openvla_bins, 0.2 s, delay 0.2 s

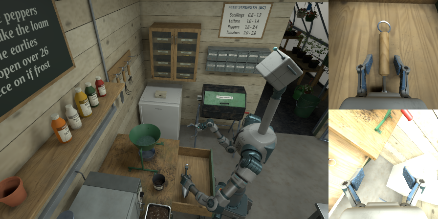R 239 213 1695, -78 41 46, -28 -90 33, 96. L 202 608 1636, 15 13 98, 98 11 -16, 56. Base. Camera 2193, -1 -80 -60

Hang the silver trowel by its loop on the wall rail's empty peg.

128 128 128 128 128 128 255 127 128 128 128 128 129 42 128 128 128
